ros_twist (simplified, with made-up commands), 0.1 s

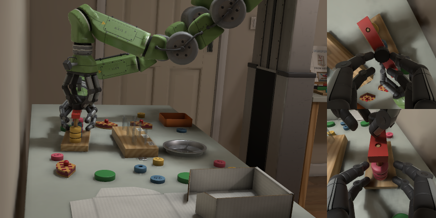R 596 -31 49, 16 83 -53, 98 -19 0, 47, tips 18 -32 147, 18 32 147, -18 31 146, -18 -34 147. L 592 22 131, 0 0 -100, 74 -67 0, 29, tips 18 23 147, 18 -22 147, -18 -21 147, -18 20 146. Base. Camera 778 1387 418, -31 -93 -21, -95 30 7

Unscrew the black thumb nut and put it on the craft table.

right_twist: {linear: {x: 0.000, y: 0.000, z: 0.000}, angular: {x: 0.00, y: 0.00, z: 0.00}}
right_gripper: {position: 0.048}
right_thumb: {thumb_x: 0.000, thumb_y: 0.000, thumb_z: 0.000}
right_index: {index_x: 0.000, index_y: 0.000, index_z: 0.000}
right_middle: {middle_x: 0.000, middle_y: 0.000, middle_z: 0.000}
right_ring: {ring_x: 0.000, ring_y: 0.000, ring_z: 0.000}
left_twist: {linear: {x: 0.000, y: 0.000, z: 0.000}, angular: {x: 0.00, y: 0.00, z: 0.00}}
left_gripper: {position: 0.011}
left_thumb: {thumb_x: 0.000, thumb_y: -0.119, thumb_z: -0.048}
left_index: {index_x: 0.000, index_y: 0.167, index_z: -0.078}
left_middle: {middle_x: 0.000, middle_y: 0.174, middle_z: -0.080}
left_ring: {ring_x: 0.000, ring_y: -0.160, ring_z: -0.080}
cmd_vel: {linear: {x: 0.000, y: 0.000}, angular: {z: 0.00}}
